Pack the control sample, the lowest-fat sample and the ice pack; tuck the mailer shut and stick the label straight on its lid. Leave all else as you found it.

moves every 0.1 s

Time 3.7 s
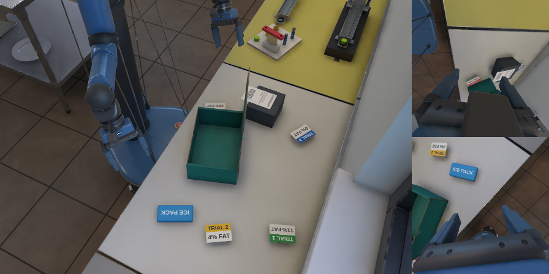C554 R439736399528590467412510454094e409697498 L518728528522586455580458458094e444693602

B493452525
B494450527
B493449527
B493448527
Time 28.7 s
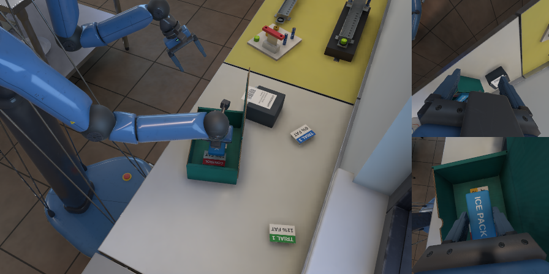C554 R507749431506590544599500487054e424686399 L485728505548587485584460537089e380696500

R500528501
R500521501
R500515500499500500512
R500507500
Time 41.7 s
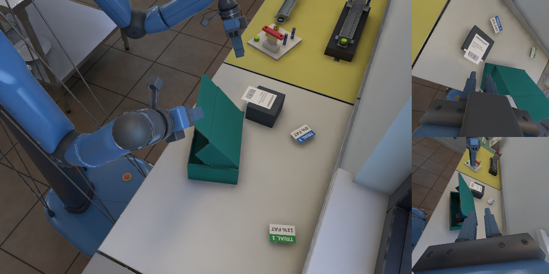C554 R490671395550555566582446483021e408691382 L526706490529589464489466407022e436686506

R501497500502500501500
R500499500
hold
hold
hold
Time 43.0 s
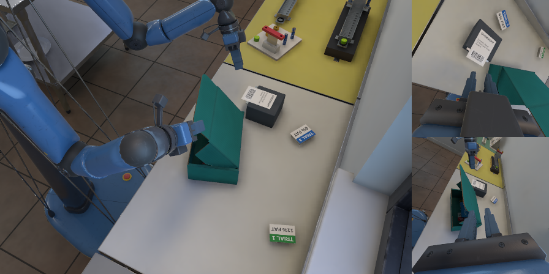C554 R491685395550555567583447482021e407705382 L526721490529589464489466407022e435700506

R499518500e500520500 L500518500e501519500
R500519500e499520500 L500519500e501519500
R500519500e499520500 L500519500e501519500
R500519500e499520500 L500519500e501519500
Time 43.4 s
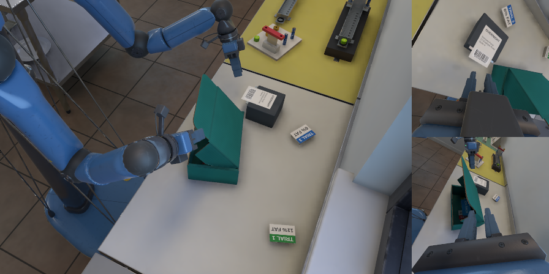C554 R491693395550555567583447482021e407713382 L526730490529589464489466407022e435709506

R500518500e500520500 L500518500e501519500
R500517500e500520500 L499517500e501519500
R499513500e502519499 L499513500e502518500
R499507500e503513499 L500507500e503512500
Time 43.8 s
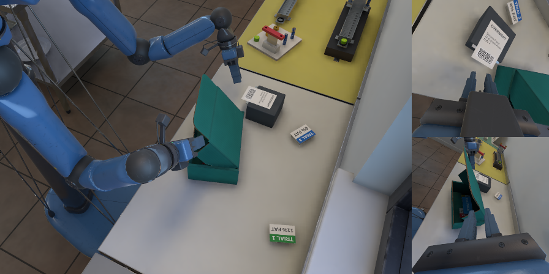C554 R491701395550555567583447482021e408722382 L526738490529589464489466407022e436717506

R500502500
hold
hold
L499501501
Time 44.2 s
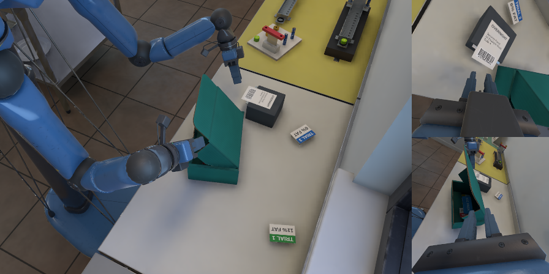C554 R491701395550555567583447482021e409723382 L526738490529589464489466407022e436718506

hold
R500499501502499499500 L502500495500503499500
R499498503504497498512 L505500487500508497500
R497497506505494497500 L509500478499513495500
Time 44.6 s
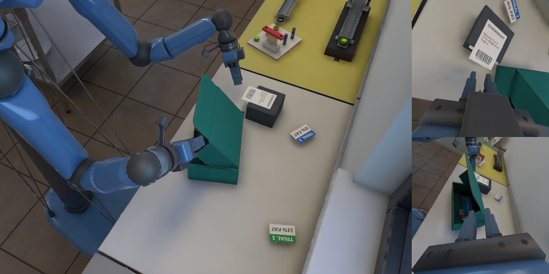C554 R491701395549552570582446482021e408723382 L527738488528588462483466408022e437718505

R496495509507491496500 L513499469498518493500
R495494510509490495500 L516499463498523491500
R496494509509490495500 L517500458498526489508
R496495507507492496500 L516500455498527488500
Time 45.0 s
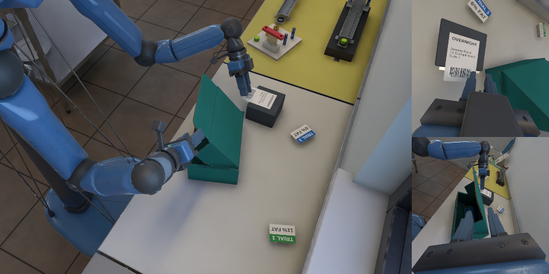C554 R489699399542541581581443487033e408723381 L533738474526584452454467417022e443714502

R497496505505494497500 L515501453498527488500
R498498504504496498500 L512503453498528488500
R499499502502498499500 L508506453498528488500
L504509453498528488500
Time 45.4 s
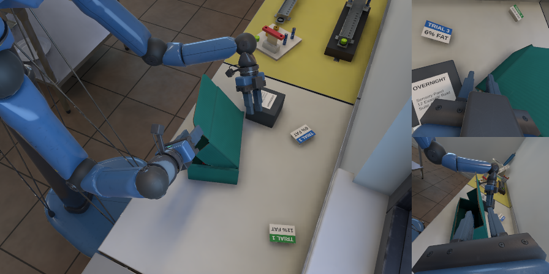C554 R488698401537533587580440489033e408723381 L539740451516578440416479451030e452708496

L501511455498528488500
L498512458499527489500
L494512463499525490500
L493510471499520492500
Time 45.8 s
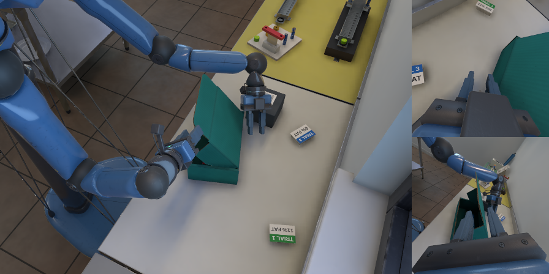C554 R488698401537534587580441489033e408723381 L539745434504575434401492485030e459699488

L494508480499514494500
L496505489499508496500
L497502495
L499500499500501500500
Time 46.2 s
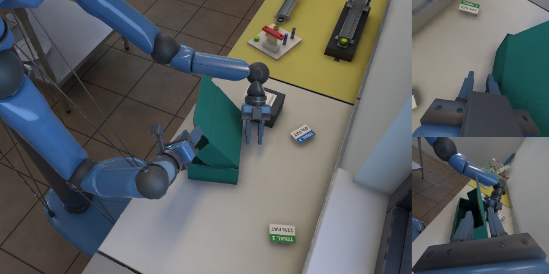C554 R488698401537534587580441489033e408723381 L537748426497574433400500504030e461696485

hold
hold
R500500501
R502503507 L498499500
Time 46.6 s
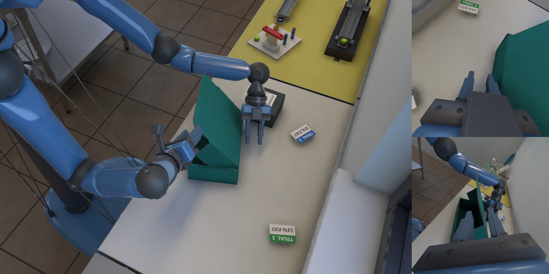C554 R488698401537534587580441489033e408723381 L537748426497574433400499505030e462696485

R505505514 L496499501
R507507519 L495499501500500499500
R508508521 L495499501
R507507519 L496499500
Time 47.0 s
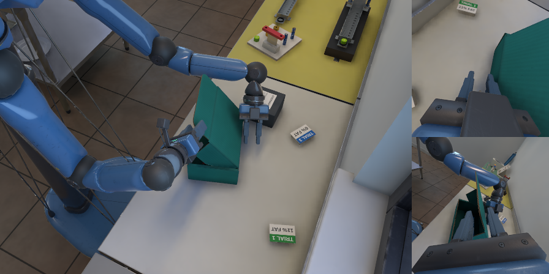C554 R491701409537534587580441489033e407724385 L535747426497575433400500504030e459699486

R506506514500500499466 L496499500
R503504508
R501501504
hold
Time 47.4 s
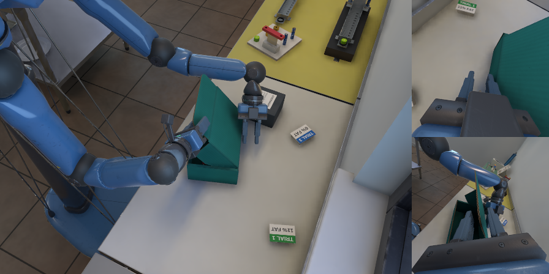C554 R493703413537533587579440489030e407724386 L534747426497575433400500504029e458700486

hold
hold
L500499500500499500500
hold
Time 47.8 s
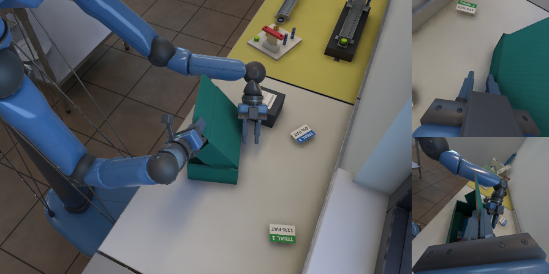C554 R493703413537533587579440489006e407724386 L534747426498575433400500504030e458700486

hold
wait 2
R498501500499500495500
R496503500498500488500
R495506500497500481500
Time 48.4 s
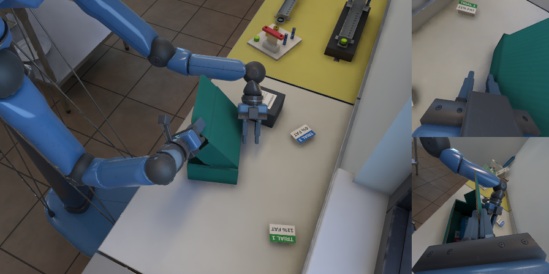C554 R492703413539532586575435490006e404725387 L534747426498575433400500504030e458700486

R494508501497500476500
R494509501496500472500
R495510501496500469500
R496511501496501468500
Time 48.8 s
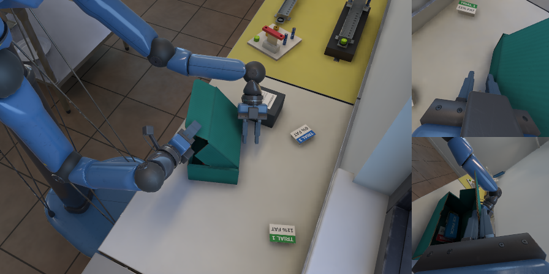C554 R489706413548519586546412494007e392728391 L534747426498575433400500504029e458700486

R497512501495501468500
R499512501495501468500 L499500500
R501512500495501468500
R502512500495501468500
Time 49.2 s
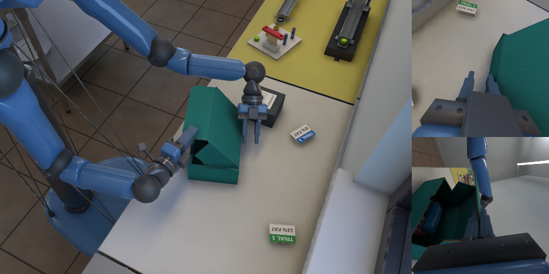C554 R488712414553497585493400501007e385728394 L534747426498575433400500504029e458700486

R504512500496501468500
R505510500496501471500
R505509500496501474500
R504507500497501479500
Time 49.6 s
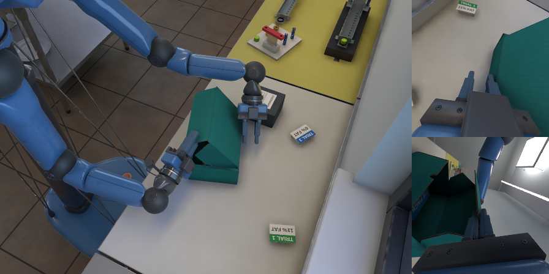C554 R490717414547479585451413506006e388728393 L534747426498575433400500504029e458700486

R503504500498501486500
R501501500500500497500
R499498500501500506515
R498495500502500513500
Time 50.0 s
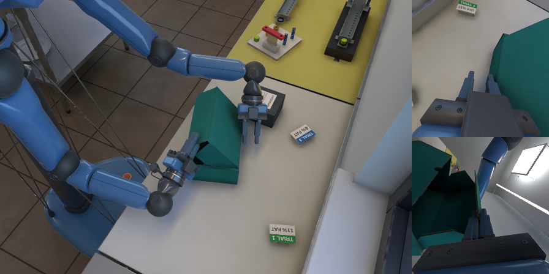C554 R490718413546476586444417507006e389728393 L534747426498575433400500504029e458700486

R497493501502500518500
R497492501503501522500
R497491501503501524500
R497491501503500522500
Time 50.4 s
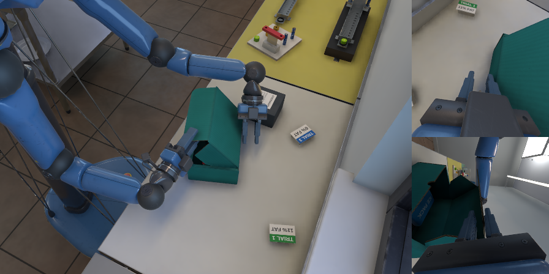C554 R489714414552489585474403504022e385728394 L534747426498575433400500504030e458700486

R498492500503500520500
R499494500503500516500
R499495499502500512500
R496497495501499508500
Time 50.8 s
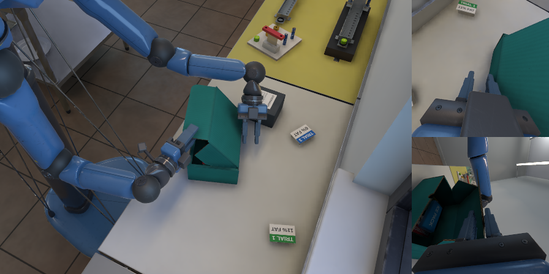C554 R488712414554500584499400500021e385728394 L534747426498575433400500504030e458700486

R493497490501499505536
R489496484500500504500
R485494480499501504500
R484488482496503506500
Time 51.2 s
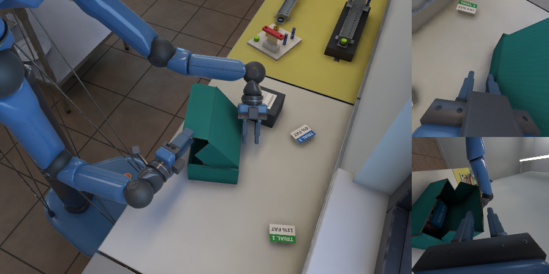C554 R484710407554504584507400500039e384728394 L534747426498575433400500504030e458700486

R486482488493506508500
R492478497491508509500
R497477506489508510500
R504480515488508510500
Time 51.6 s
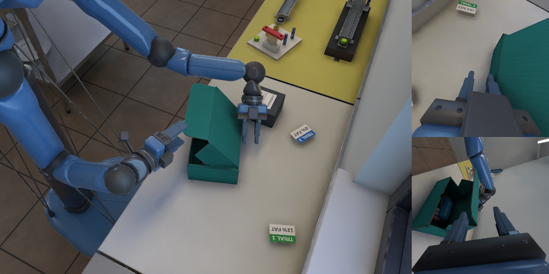C554 R480702404560520577519402510057e384728394 L534747426498575433400500504030e458700486

R511485521489509510500
R516490526489510510500
R519493529489511510500
R520495532489511510500
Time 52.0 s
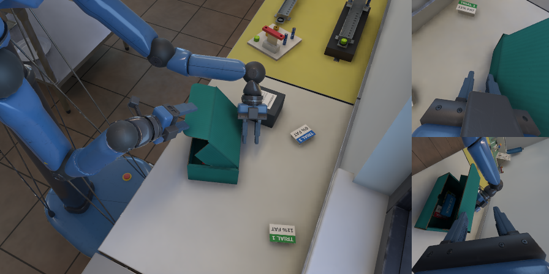C554 R486696416566545560539411524057e394727393 L534747426498575433400500504030e458700486

R521498533489510510500
R520499531489510509500
R517500528490510508500
R512499522493508506500
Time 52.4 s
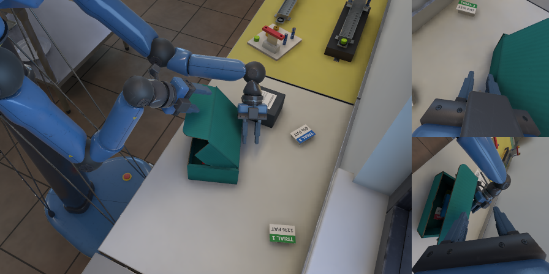C554 R494695428566561543553421530057e410724400 L534747426498575433400500504030e458700486

R508499515495505503500
R504499507497502502500
R502500502
hold
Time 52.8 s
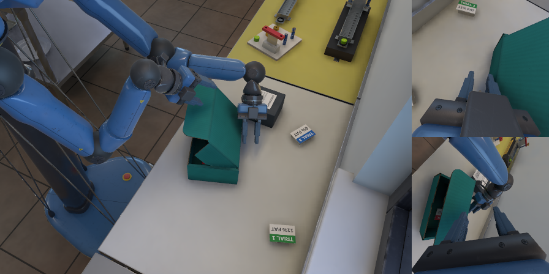C554 R497695434566567535559426531057e415721404 L534747426498575433400500504030e458700486

hold
hold
hold
R494506501 L499500501
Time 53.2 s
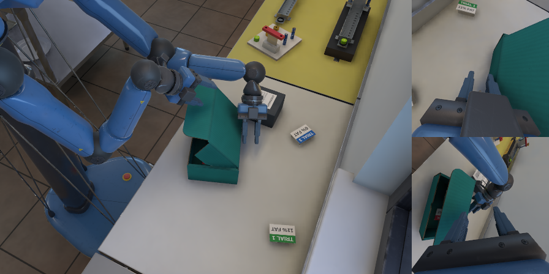C554 R497696434566567535559426531057e414722404 L534747426498575433400500504030e458700486

R489515501 L498500501500499500500
R487523501
R488527501500499500500
R494530501
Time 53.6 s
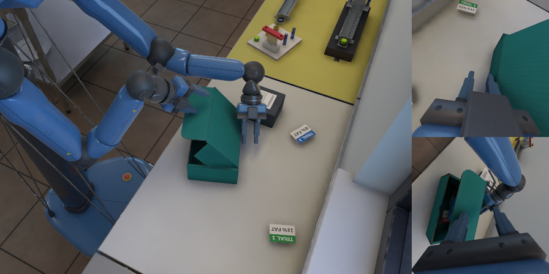C554 R492706435565567535559426532057e403725402 L534747427498575433400500503029e457701486

R502532500
R508531499
R510528499
R504528499
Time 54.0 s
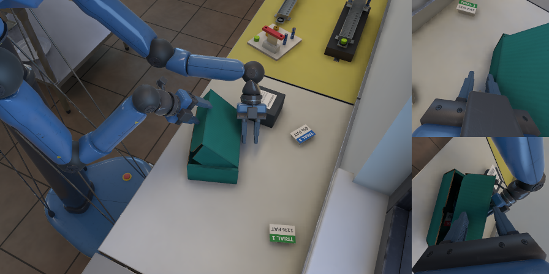C554 R495719434565567536559426532057e395727399 L533747426498575433400500503029e457701486

R496528500
R493525501 L499500500
R494522501
R495521500
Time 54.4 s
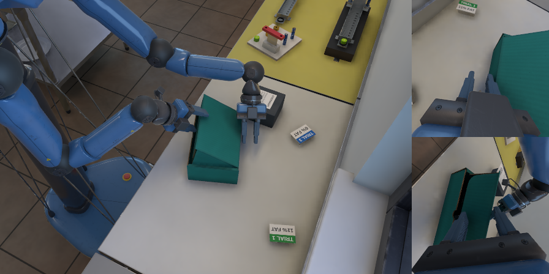C554 R491729435565567536559426532059e386728397 L533747426498575433400501503029e457701486

R496520500499501500500
R497513501498503503500
R498506501497506507500
R499502501495509510500
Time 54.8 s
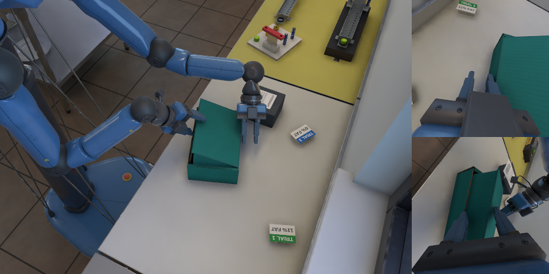C554 R490734435563572530566431530058e384728397 L533747426498575433400501503029e457701486

R498502502494511512500
R496504502495511512500
R495506502496510512500
R495511502497508510500
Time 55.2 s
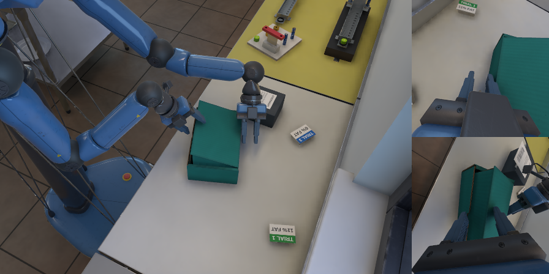C554 R488735436554583516579444523058e392728401 L533747426498575433400500503029e457701486

R495516502498505507500
R495518501499503504500
R496519500
R498518500
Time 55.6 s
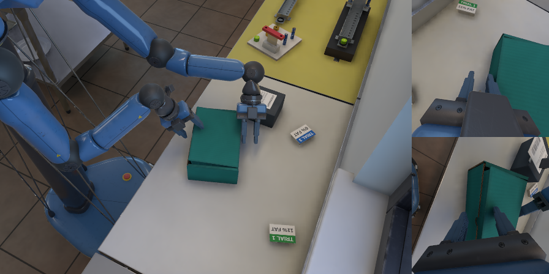C554 R486744436549586512584449520058e391728401 L533747426498575433400500503029e457701486

R499515500500500501500
R500509500
R500504500
R500502500
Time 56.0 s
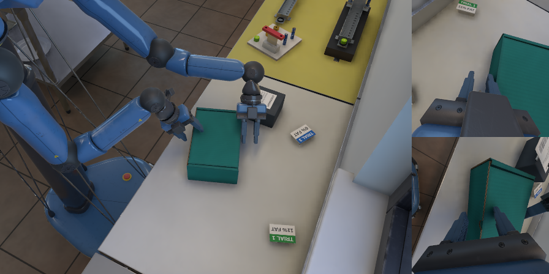C554 R486747436549586512584450520058e390728400 L533747426498575433400500503029e457701486

hold
hold
hold
R500493498501501502500 L504495503498499502500
R500484495504504503500 L509490507497497504500
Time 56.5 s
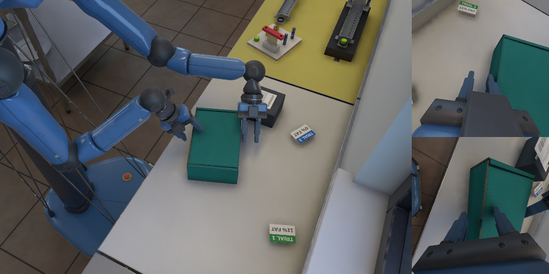C554 R486746436548587512585450519057e390728400 L534747427498574433400499502030e458700487

R501478490508508506500 L510486514494493508500
R504477483513512510460 L507486522491490513500
R512478478517516512460 L503487530488488516500
R521479474519518513460 L500487533487487518500
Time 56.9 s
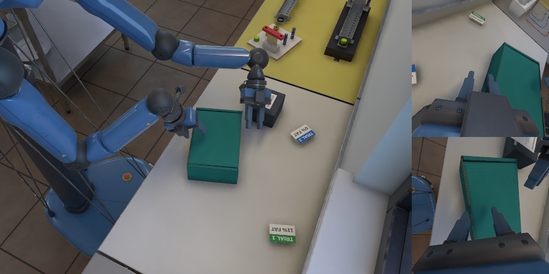C554 R489735427538590523593464490042e399726400 L537740438495562421404477487030e461699493

R529482472519518514460 L496489535487487519500
R534486471518518513465 L493490535487487519496
R534488472517517511500 L490492535486487520500
R530489476516515510500 L487494536486488520500
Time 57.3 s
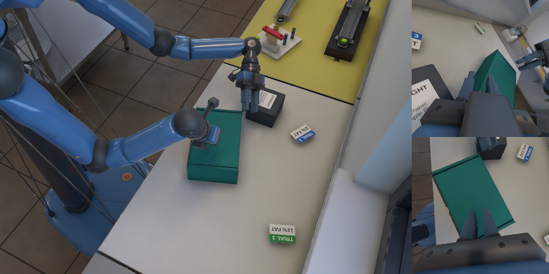C554 R504729415529587539590489458017e417721395 L534736454497543410419446477030e456704504

R523492482512511508500 L486496537487488519500
R516494487508508505500 L486497537487487519500
R508497494504505502500 L487498537486487520500
R503499498 L488500536486488520500
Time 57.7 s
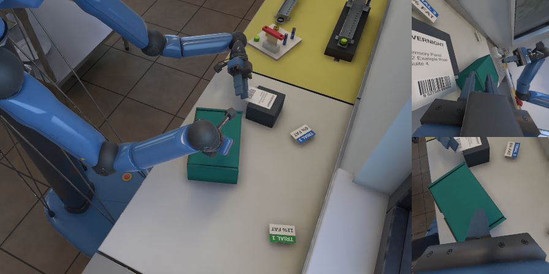C554 R510727410527585546586500448000e425717391 L528735471506523403445420477026e447711512

L491503535487487519500
L494507534487487519500
L498511531487487519500
L503515528488487519500
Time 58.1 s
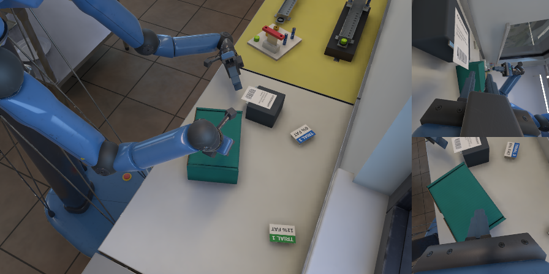C554 R510727410527585545586500448000e425717391 L526739485521508403475404487026e440715518

L507517525489487518500
L509516520490488515500
L509513514493491511500
L508509509495494508500
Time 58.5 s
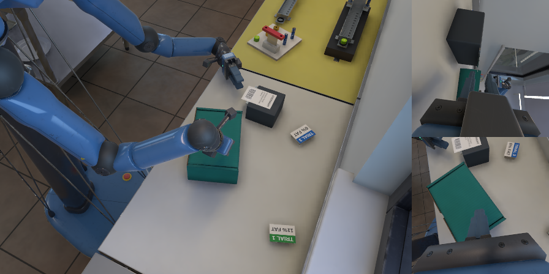C554 R510727410527585545586500449000e425717391 L530745494536500407497400498026e440714521

L505505504497497505500
hold
L500500500
L500500500
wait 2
R500499500 L502500495
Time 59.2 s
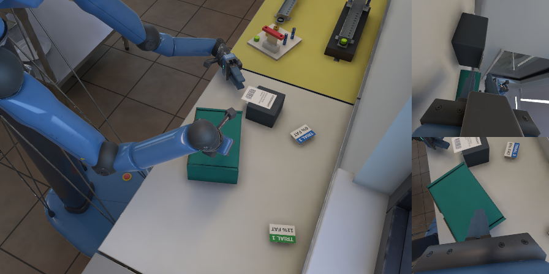C554 R510727410527585545586500449000e425717391 L530747494537500407500400500026e441713522

L504500489
L506499485
L507499484
L506500485500501500500
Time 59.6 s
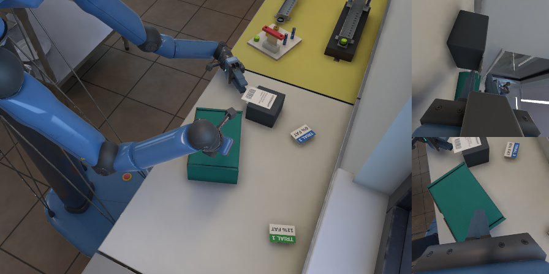C554 R510727410527585545586500449000e425717391 L533747488537500407500400500026e443713520

L504500489500501500474
L503500494
L501500497
hold
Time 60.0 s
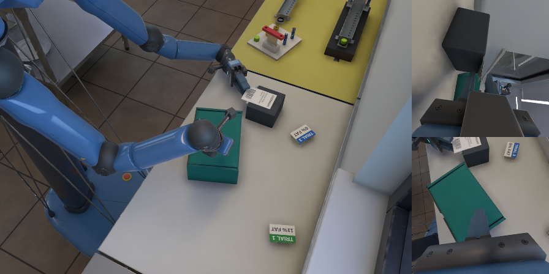C554 R510727410527585545586500449000e425717391 L535747485536500407500400500021e445712518

hold
hold
hold
L500499500
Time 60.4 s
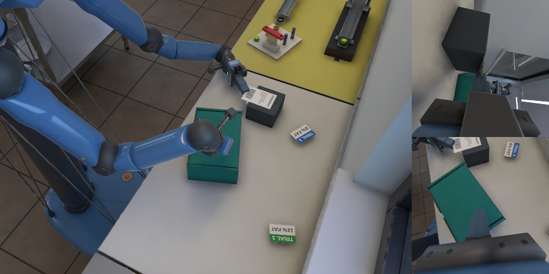C554 R510727410527585545586500449000e425717391 L534747485536500407500400500000e444712518

hold
hold
hold
L498491501
